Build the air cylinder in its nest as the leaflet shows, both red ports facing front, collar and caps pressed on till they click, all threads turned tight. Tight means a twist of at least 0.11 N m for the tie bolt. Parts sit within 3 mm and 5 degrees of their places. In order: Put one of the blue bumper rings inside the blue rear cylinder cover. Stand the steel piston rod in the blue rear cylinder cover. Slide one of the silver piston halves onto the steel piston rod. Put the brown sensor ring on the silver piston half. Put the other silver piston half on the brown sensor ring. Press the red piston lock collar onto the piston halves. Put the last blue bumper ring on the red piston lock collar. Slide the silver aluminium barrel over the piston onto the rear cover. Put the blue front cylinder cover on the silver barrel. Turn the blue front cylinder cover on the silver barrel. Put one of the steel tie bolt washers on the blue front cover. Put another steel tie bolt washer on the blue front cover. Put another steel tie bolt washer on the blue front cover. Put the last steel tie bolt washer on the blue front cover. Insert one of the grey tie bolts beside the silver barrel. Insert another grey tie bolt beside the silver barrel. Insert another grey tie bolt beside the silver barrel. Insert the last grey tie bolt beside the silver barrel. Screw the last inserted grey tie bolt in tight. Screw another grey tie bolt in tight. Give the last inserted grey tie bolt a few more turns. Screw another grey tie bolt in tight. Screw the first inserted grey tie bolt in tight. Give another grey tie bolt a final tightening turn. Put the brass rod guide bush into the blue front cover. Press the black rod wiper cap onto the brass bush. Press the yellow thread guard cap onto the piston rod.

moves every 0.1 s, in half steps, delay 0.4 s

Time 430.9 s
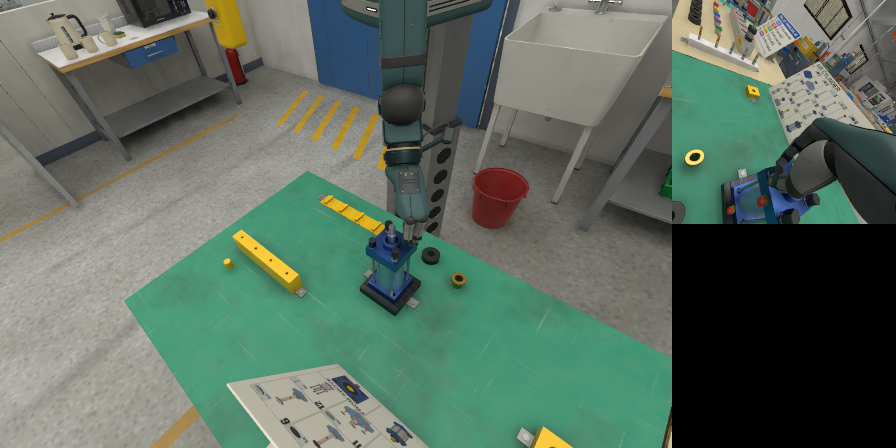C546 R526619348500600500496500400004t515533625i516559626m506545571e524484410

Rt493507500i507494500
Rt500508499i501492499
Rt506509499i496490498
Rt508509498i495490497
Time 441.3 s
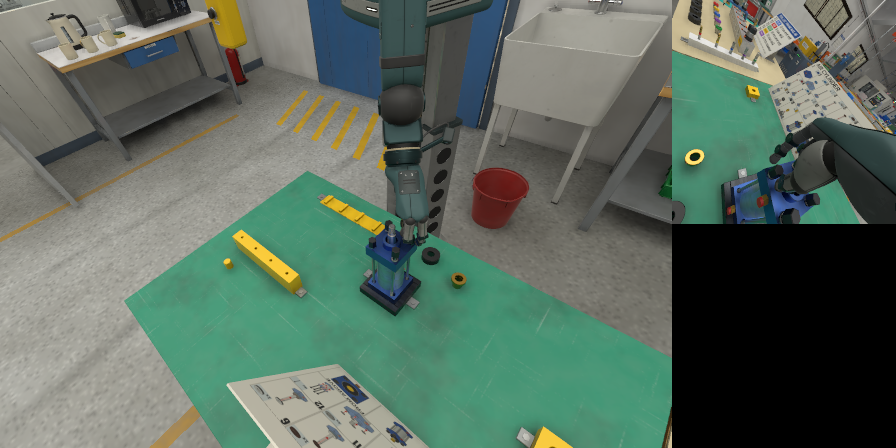C546 R526619348500600500496500400000t504536625i527557626m506545571e524484410

Rt508506498i496494497
Rt509507498i496494497
Rt509507498i495493497
Rt509508497i496493497
Rt509508497
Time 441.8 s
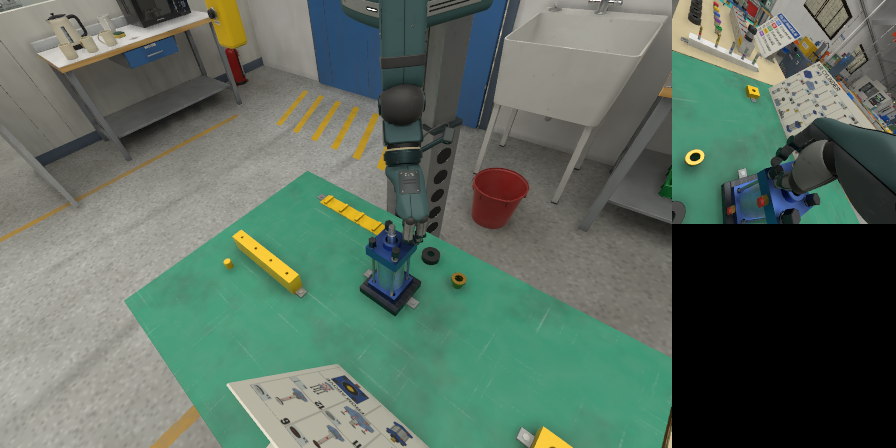C546 R526619348500600500496500400000t507537625i523556626m506545571e524484410

Rt509509497
Rt506498500i498502500
Rt506496500i498505500
Rt504496500i499505500
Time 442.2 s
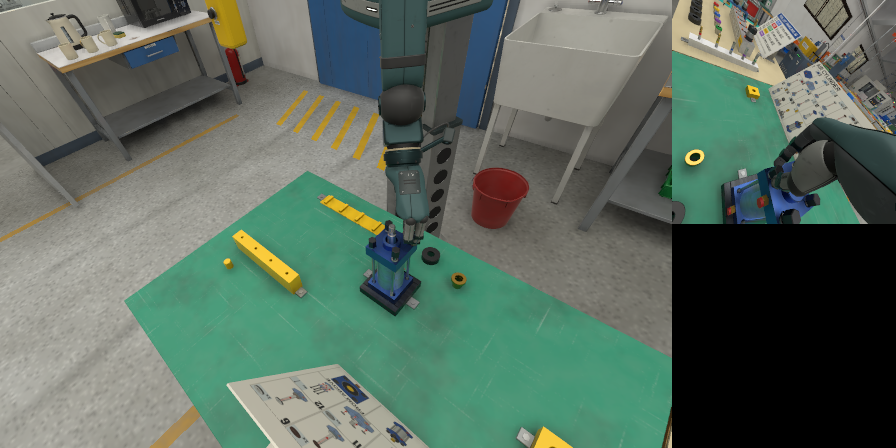C546 R526619348500600500496500400001t510535625i518557626m506545571e525484410

Rt498498500i504503500
Rt491501500i509500500
Rt487504500i511496500
Rt490507500i509494500
